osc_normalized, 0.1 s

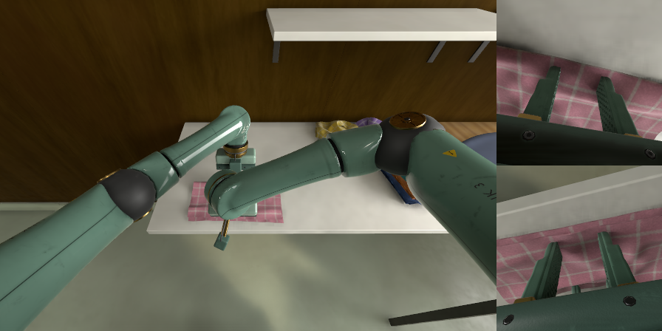R 460 36 777, 34 0 -94, 0 100 0, 39. L 560 36 775, -20 0 -98, 0 -100 0, 40. Base. Head 0 48. Camera 182 0 1280, 67 0 -74, 0 -100 0

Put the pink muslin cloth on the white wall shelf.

[0.000, 0.000, 0.000, 0.000, 0.000, 0.000, 0.28, 0.000, 0.000, 0.000, 0.000, 0.000, 0.000, 0.27, 0.000, 0.000, 0.000, 0.000, 0.000]
